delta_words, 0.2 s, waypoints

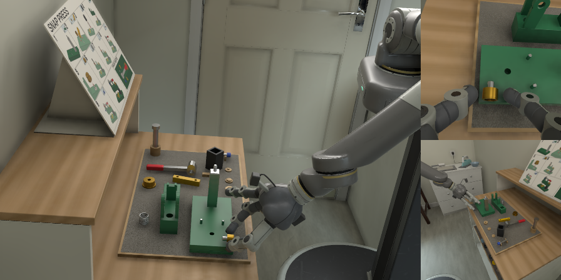R 109 731 948, -68 73 6, 3 -5 100, 33, tips 0 -30 176, 30 125 157, 0 27 178, -30 125 156. Camera 1546, 3 46 89, 100 -7 0

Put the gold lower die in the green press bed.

R right 0 tipaway 0 close 10t500505500i500500500m500495500r500500500
